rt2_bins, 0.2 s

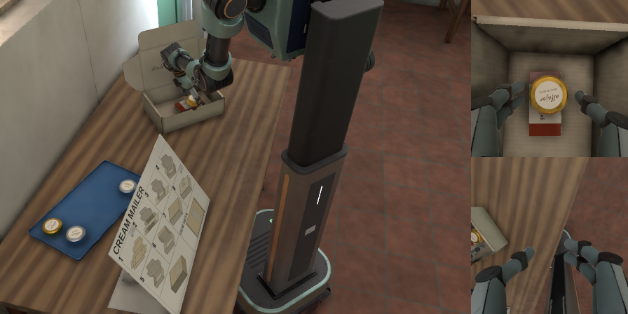R 346 -218 993, 6 12 -99, -45 -88 -14, 44, tips 0 -31 146, 12 30 146, -12 30 146. L 472 100 828, -1 -34 -94, -100 4 -1, 76, tips 0 47 146, 12 -45 147, -12 -46 146. Base. Camera -810 825 1944, 58 -43 -70, -56 -83 5

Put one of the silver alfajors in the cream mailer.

0 128 128 128 128 128 128 165 128 128 128 128 128 128 128 128 128 128 128 145 128 115 128 101 128 128 128 128 128 128 128 128 128 128 128 128
